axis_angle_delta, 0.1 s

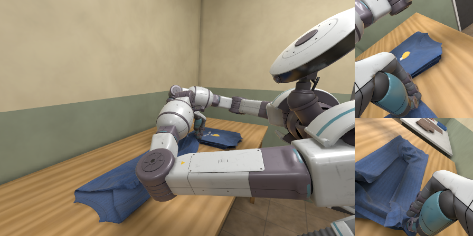R 742 -384 113, 0 0 -100, 31 95 0, 1, tips 20 42 154, 29 63 155, 6 64 154. L 535 -324 112, 1 0 -100, 33 94 0, 0, tips 19 -52 152, 30 -62 154, 6 -72 153. Base. Camera 394 612 454, 27 -93 -24, -96 -27 0

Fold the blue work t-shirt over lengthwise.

right position: 0.6 2.0 2.8; rotation: -0.97 -0.24 0.02 0.2; gripper: 0.0; thumb: 0.2 2.1 -0.7; index: -0.1 -1.3 -0.5; middle: 0.0 -0.5 -0.3
left position: 0.6 1.9 2.8; rotation: -0.21 0.97 -0.09 0.3; thumb: 0.4 -1.4 -0.5; index: -0.1 1.0 -0.4; middle: 0.0 0.2 -0.1
base: 0.0 0.0 0.0
